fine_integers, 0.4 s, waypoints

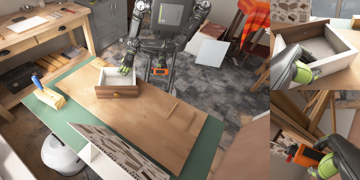R 394 0 883, 88 4 46, 45 15 -88, 36, tips 12 21 124, 25 72 125, 6 72 125, -10 43 56, -22 42 51. L 469 -286 897, 17 -51 -84, -97 -23 -6, 8, tips 17 -37 124, 21 -61 126, 3 -60 126, -12 -82 123, -29 -86 110. Base. Camera 1245 -4 1594, -65 -14 -74, -22 97 1
39445,-47,88253,-7915,8661,-12477,3568,1208,2132,12385,2455,7152,12520,643,7248,12491,-1048,4307,5581,-2203,4201,5071,46866,-28616,89745,21444,-17245,6790,838,1709,-3715,12383,2096,-6057,12637,304,-6048,12569,-1218,-8245,12251,-2926,-8591,11029,0,0,0

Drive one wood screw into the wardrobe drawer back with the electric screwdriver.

39481,-66,88309,-7919,8655,-12474,2053,1659,5915,10990,2192,5148,11982,517,5296,11769,-1016,4279,5574,-2146,4157,5090,46658,-28774,89709,21430,-17225,6762,0,2005,-7830,9866,1997,-3884,11826,442,-4628,11925,-1223,-8264,12253,-2934,-8596,11078,-11,4,0
